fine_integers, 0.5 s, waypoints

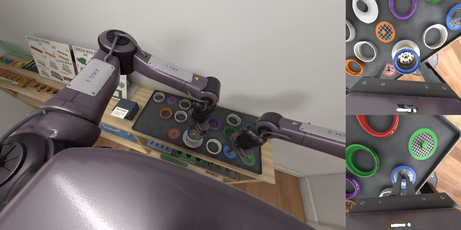R 391 -214 38, 0 0 -100, -82 -57 0, 12. L 407 7 113, 0 0 -100, -71 -71 0, 95. Base. Camera 122 22 670, 50 19 -84, 35 -94 0
39146,-21407,3787,27829,-14577,-72,1161,40693,711,11289,-29022,11990,49,9515,0,0,0

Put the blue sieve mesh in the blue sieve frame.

39546,-14300,10827,27810,-14583,-47,789,47914,11085,11113,-29024,12004,65,9515,0,2,0
